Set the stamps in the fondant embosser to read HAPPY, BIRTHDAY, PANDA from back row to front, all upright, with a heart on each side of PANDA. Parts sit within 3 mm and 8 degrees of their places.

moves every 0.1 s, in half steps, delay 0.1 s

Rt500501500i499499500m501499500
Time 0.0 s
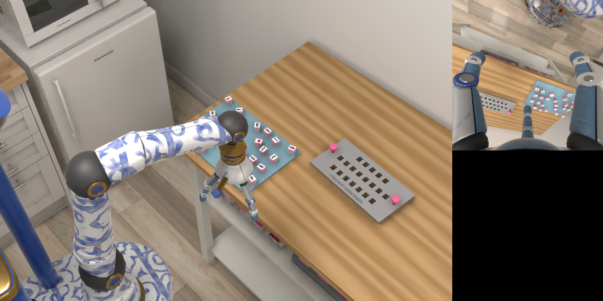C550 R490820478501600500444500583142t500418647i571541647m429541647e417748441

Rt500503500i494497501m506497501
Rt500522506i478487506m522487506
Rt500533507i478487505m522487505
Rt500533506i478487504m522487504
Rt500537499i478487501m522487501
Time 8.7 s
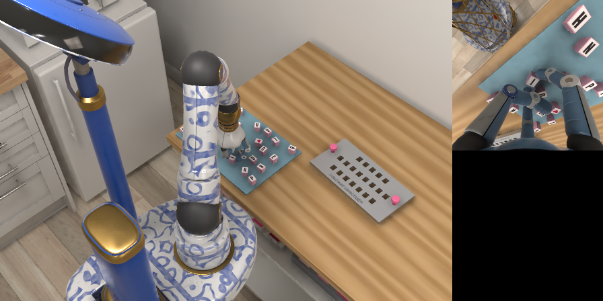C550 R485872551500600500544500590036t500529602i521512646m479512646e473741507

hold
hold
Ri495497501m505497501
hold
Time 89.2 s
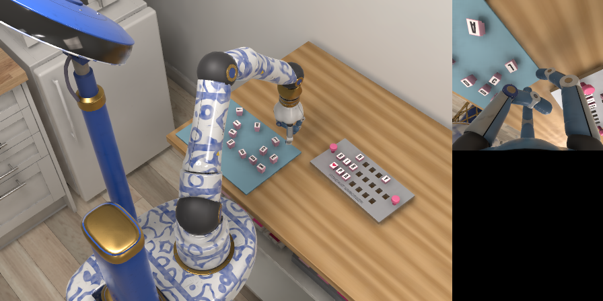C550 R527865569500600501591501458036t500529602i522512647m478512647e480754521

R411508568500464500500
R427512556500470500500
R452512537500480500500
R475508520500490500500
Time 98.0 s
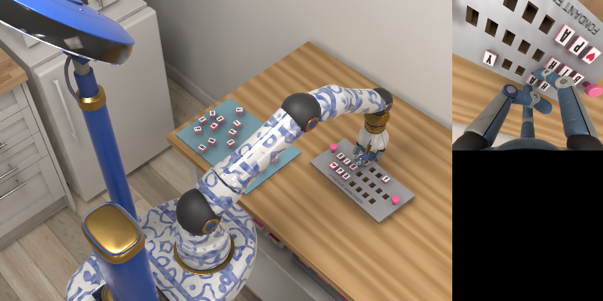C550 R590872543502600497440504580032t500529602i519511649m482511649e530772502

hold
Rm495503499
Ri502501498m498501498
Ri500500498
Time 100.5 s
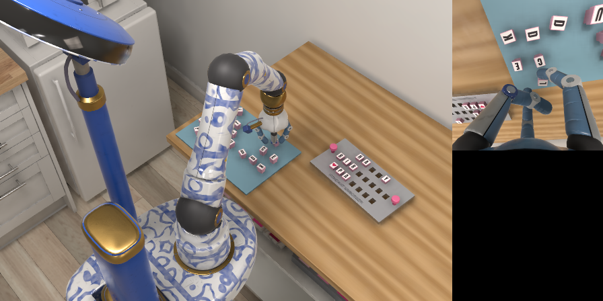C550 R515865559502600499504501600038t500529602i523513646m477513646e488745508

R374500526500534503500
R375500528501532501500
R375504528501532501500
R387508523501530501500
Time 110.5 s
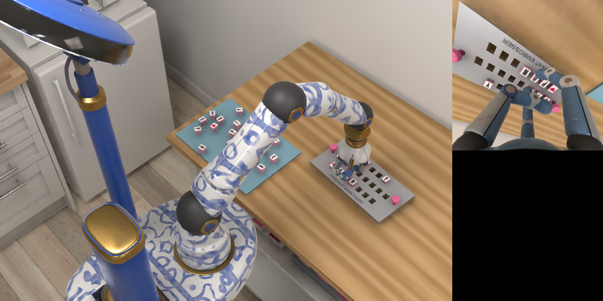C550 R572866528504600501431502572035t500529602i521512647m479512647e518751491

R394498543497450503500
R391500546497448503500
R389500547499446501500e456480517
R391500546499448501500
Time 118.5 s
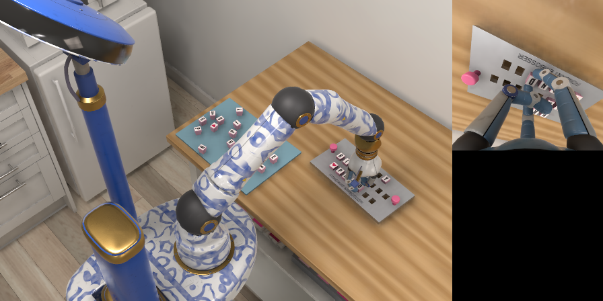C550 R581872520504600498445504583029t500529602i517509651m483511652e524756491

hold
hold
hold
Ri505503499m498501499
Rm496502499
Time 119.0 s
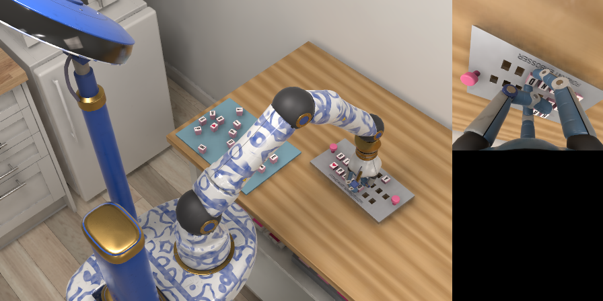C550 R581872520504600498445504583029t500529602i517509651m483511652e524756491

Rm495502499
Rm497501500
Ri500501499m499500499
Ri501501499m498501499
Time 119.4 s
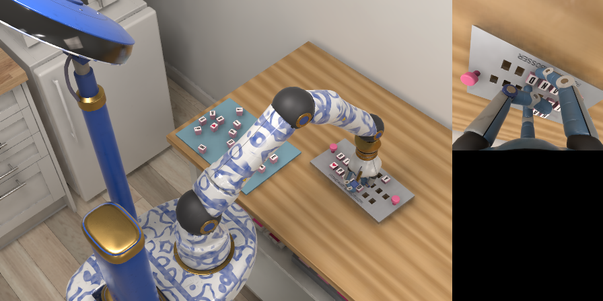C550 R581872520504600498445504583036t500529602i522512650m479513651e524756491

Ri501501499m497501499
Ri501501499m497501499
Ri500500498m499500498
hold
Rm501499498
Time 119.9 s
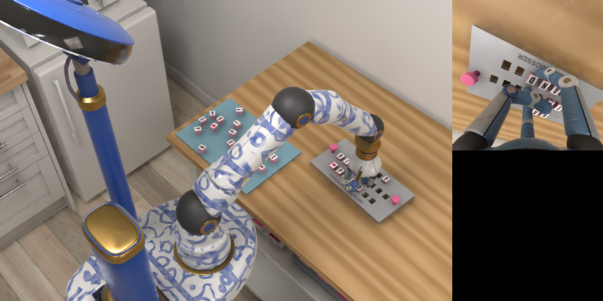C550 R581872520504600498445504583037t500529602i522512648m477513648e524756491

Ri500500499
R500496500
R500480500
R499464501
R491466502
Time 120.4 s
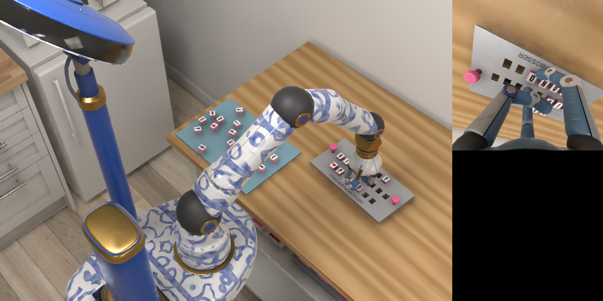C550 R581869520504600498445504583036t500529602i521512647m478512647e523755491

R480480510501502501500
R455488524501504501500
R428492537499506501500
R404496548499508501500e446472529
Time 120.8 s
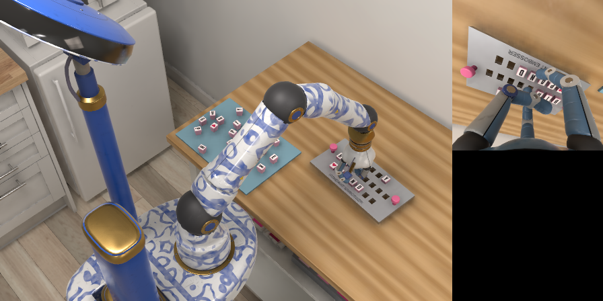C550 R574865524504600498447503584036t500529602i521512647m478512647e519751490

R389500556501510501500e439472530
R386500558501510501500
R384500559501510501500
R385500557500510503500
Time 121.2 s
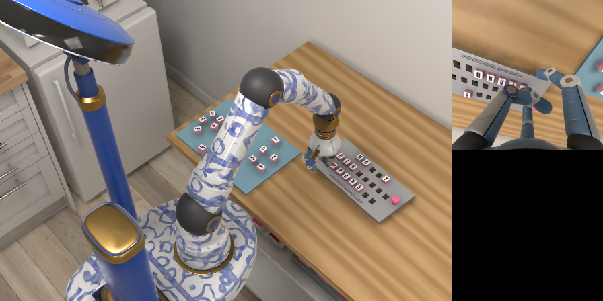C550 R550865535503600499453503588036t500529602i521512647m478512647e507745496

R383498558500508503500
R384498559500508503500
R386500558501510501500
R384500560501510501500
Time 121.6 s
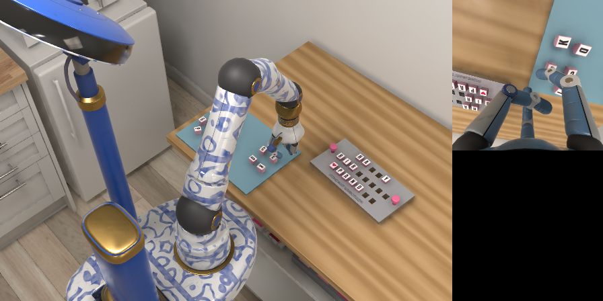C550 R525865548503600499459502591036t500529602i521512647m478512647e494742501

R383500558501508501500
R384500560501508501500
R384500560500510503500
R384500560501510504500
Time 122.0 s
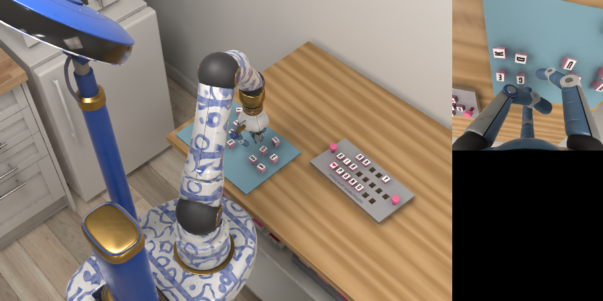C550 R500865561502600499465502594036t500529602i521512647m478512647e483742507

R384500560503510503500e443514529
R386500558501508501500
R387502557501508501500
R398508553501508501500
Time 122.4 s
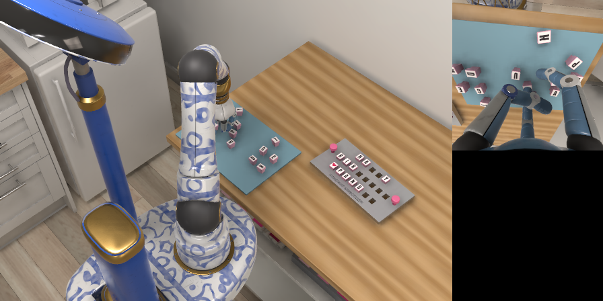C550 R475865573501600499472501596036t500529602i521512647m478512647e471746513

R415512543501506501500
R444512528501504501500
R471508515
R488504505
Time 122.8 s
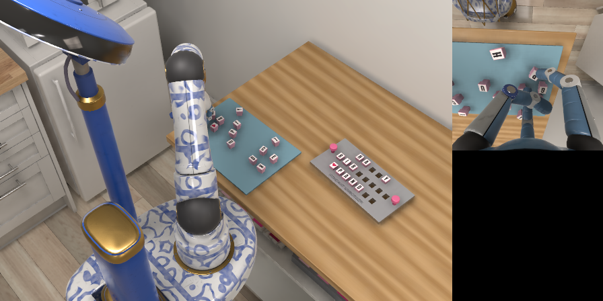C550 R459867581500600499476501597036t500529602i521512647m478512647e463751519

hold
hold
hold
hold
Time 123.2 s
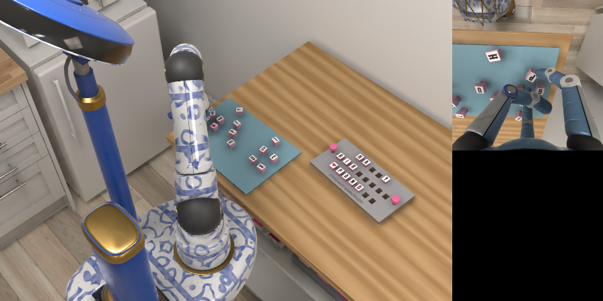C550 R458868582500600500476500597036t500529602i521512647m478512647e462752520

hold
R501502501
R501506501
R500508500
R500510500
R501510499
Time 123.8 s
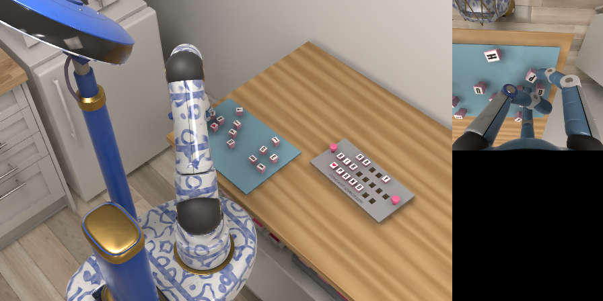C550 R459869582500600500476500597036t500529602i521512647m478512647e462752520

R501510499
R500512500
R500512500
R500508500
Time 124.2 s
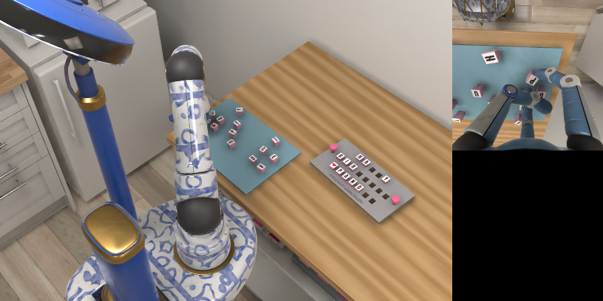C550 R459871582500600500476500597036t500529602i521512647m478512647e462753522

hold
hold
Ri497498500m504498500
Ri495497501m505498501
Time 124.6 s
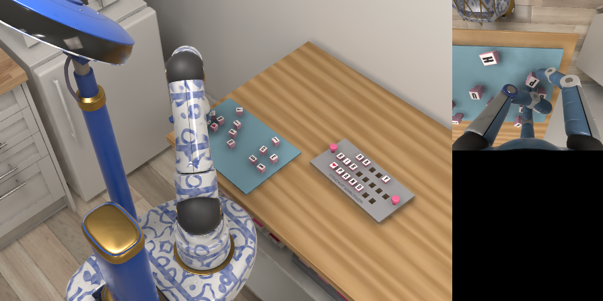C550 R459873582500600500476500597036t500529602i521512647m478512647e462754522

Rm505498501
Ri495497501m505497501
Ri495498500m505497500
Ri495498500m505497500
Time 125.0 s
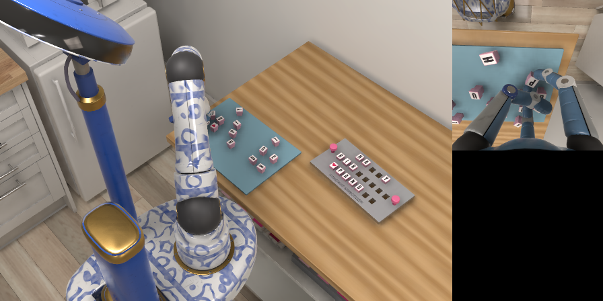C550 R459872582500600500476500597030t500529602i518510648m482510648e462754522

Ri494499500m505498500
Ri494500500m506500500
Ri493501500m507501500
Ri492501499m509501499
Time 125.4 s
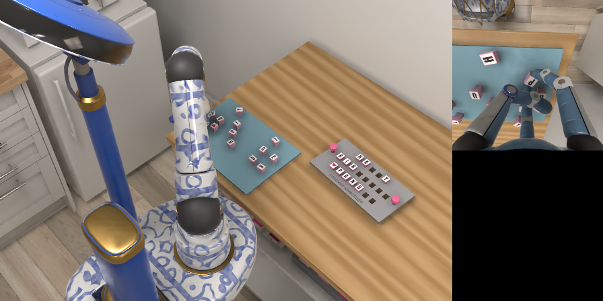C550 R459872582500600500476500597028t500529602i517509650m483508650e462754522

hold
hold
R500474500
R500448500
R507450496
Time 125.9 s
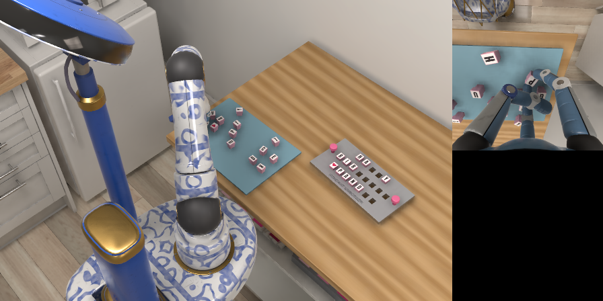C550 R459870582500600500476500597029t500529602i517510651m483510651e462753521

R520466493
R546480486500496500500
R574488478500492500500
R597494468499492499500
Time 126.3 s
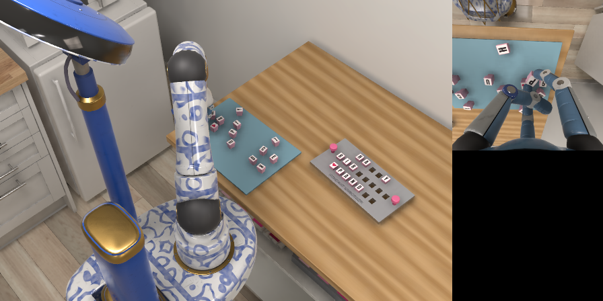C550 R463862580500600500475500597029t500529602i517511651m483510651e465748516

R610498464499490499500
R616498462497490500500
R617500460497490500500
R616500462499490499500
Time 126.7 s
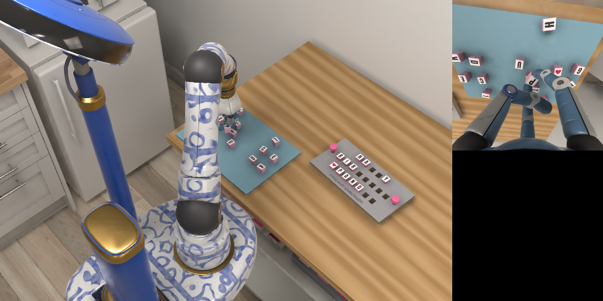C550 R486861573500600499468501595029t500529602i517511651m483510651e476745512

R614500463499490499500
R617500463499488499500
R617500463499488499500
R616500462499490499500e546508489
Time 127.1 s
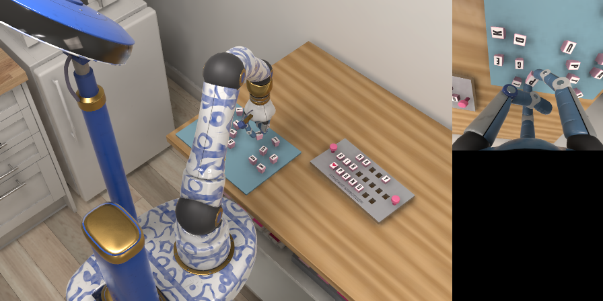C550 R511861565501600499460501592029t500529602i517511651m483510651e487745509

R617498460499490499500
R616500462499490499500
R614500463499490499500
R614498463499490499500
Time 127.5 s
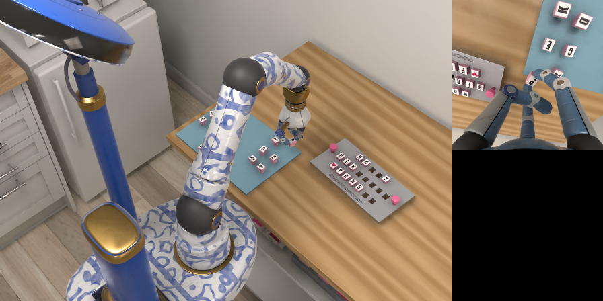C550 R537861557501600498453502588029t500529602i517511651m483510651e499747506

R614496463500490500500
R617498460500490500500
R617500460500490497500
R614504463500490497500
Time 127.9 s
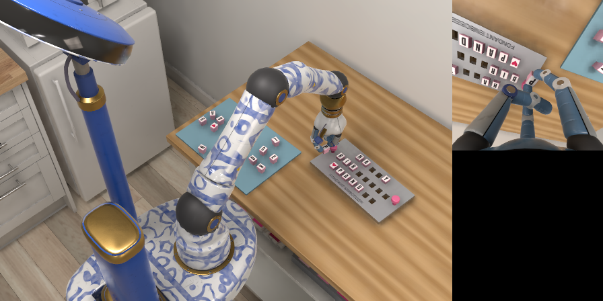C550 R562861549501600497446503584029t500529602i517511651m483510651e512753503

R613508464499490499500
R604514467499490499500
R585520473500492497500
R556520482500494497500
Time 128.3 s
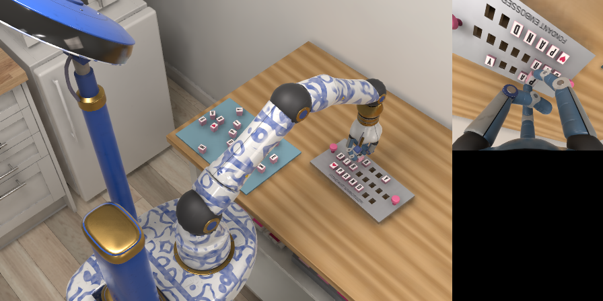C550 R585863541501600496440504580029t500529602i517511651m483510651e525764500

R530516492
hold
R501502499
hold
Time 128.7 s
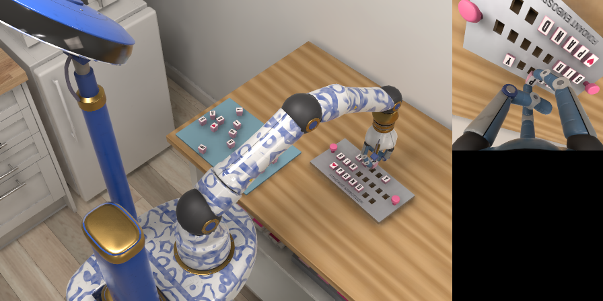C550 R594866538502600496438504578029t500529602i517511651m483510651e530770500

hold
hold
R500504500501500499500
R500508497500500497500
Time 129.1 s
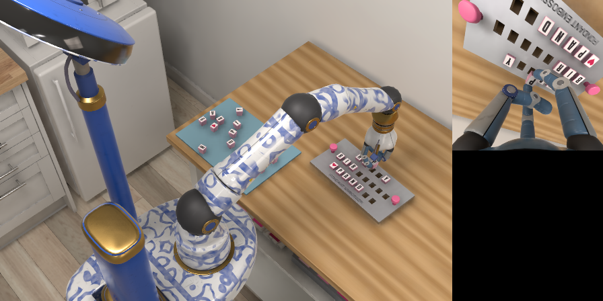C550 R594866538503600496438504578029t500529602i517511651m483510651e530770499

R500510497
R500510500
R500512500
R500510500
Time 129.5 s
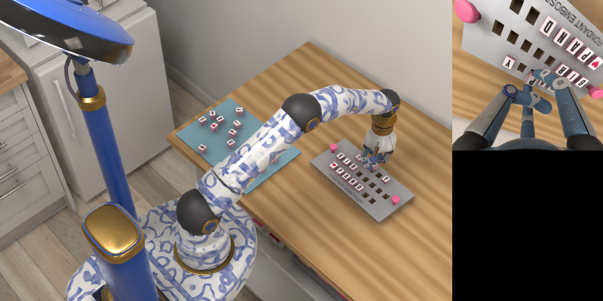C550 R594869538504600496438505578029t500529602i517511651m483510651e530770500

R500506500
R500504500
R500504500
R500506500
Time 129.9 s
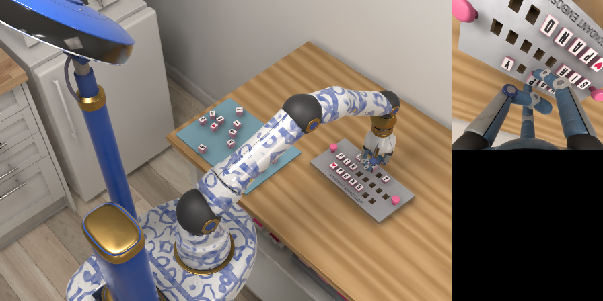C550 R594870538504600496438505578029t500529602i517511651m483510651e530771500

R500510500
R500510500
R500508500
hold
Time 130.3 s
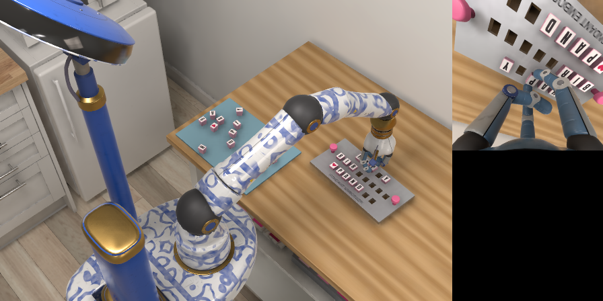C550 R594872538504600496438505578029t500529602i517511651m483510651e531772500

hold
Ri497500499m503500499
Ri501500499m499500499
Ri501501499m498501499
Ri501501499m498501499
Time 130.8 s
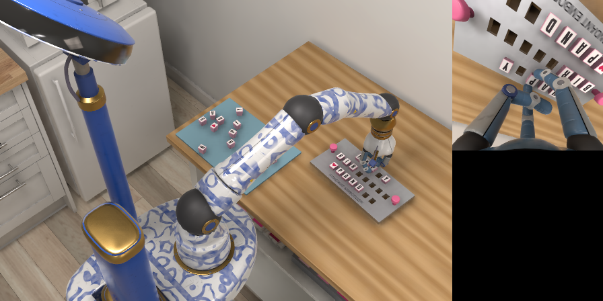C550 R594872538504600496438505578030t500529602i518511651m483510651e531772500

Rm499501499
Ri499500500m501500500
hold
hold
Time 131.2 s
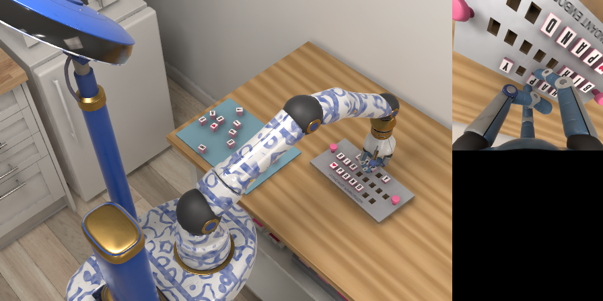C550 R594872538504600496438505578032t500529602i519512650m481511650e531772500

hold
Ri499499500
Ri498499500
Ri498498500
